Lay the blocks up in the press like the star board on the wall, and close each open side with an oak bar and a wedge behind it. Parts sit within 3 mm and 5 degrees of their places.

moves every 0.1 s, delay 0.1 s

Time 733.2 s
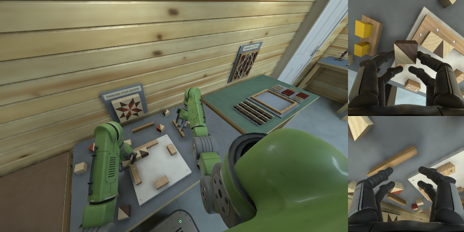C545 R513657385473596488503489401054t518465647i518535646m482535647r482465646e534614315 L442652315500600500555501584040t518527647i518471646m482486643r482514643e450614242

R533498527505482498500 L518499506501513499500
R533498527505482498500e511476525 L517499506501513500500e502501504
R532500527506482499500e511477525 L517499506500513500500
R530505526506483499500 L517499506500512500500
R527512523505484499500 L517500506500512500500
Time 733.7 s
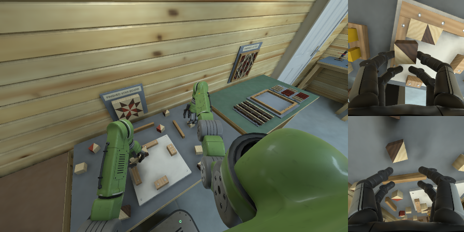C545 R531658400479597488536496407054t518465647i518535646m482535647r482465646e540603329 L452652319500600500573500568040t518527647i518471646m482486643r482514643e452613245

R522513518504487499500 L516502505500512500500
R516511513503491500500 L514503505501511500500
R509507508503495500500 L512506503501509499500
R505503503502497499500 L509508501500506499500
L505507500500504500500
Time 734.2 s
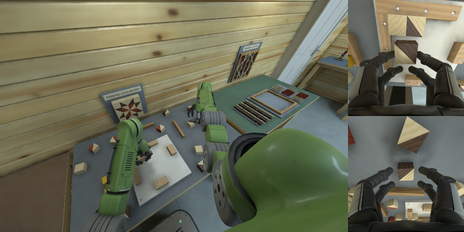C545 R540664408482598489552500415054t518465647i518535646m482535647r482465646e544598337 L459655322500600500585500553040t518527647i518471646m482486643r482514643e454614247

L502504500
hold
hold
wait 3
R498498498 L499499497
R498498497
